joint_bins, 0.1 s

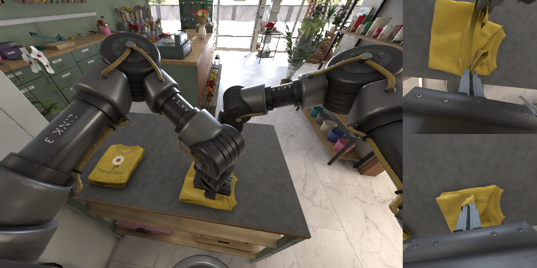R joints 107 5 -116 98 -58 12 12, 505 -27 905, 2 10 -99, -14 -98 -10, 4. L joints 109 -9 -109 124 -68 -6 32, 372 -9 904, 21 -3 -98, -15 -99 0, 4. Torso joints 698. Base. Camera 133 7 1399, 73 7 -68, 10 -100 0

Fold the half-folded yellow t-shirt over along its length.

128 128 128 128 128 128 128 12 128 128 128 128 128 128 128 13 128 128 128 128
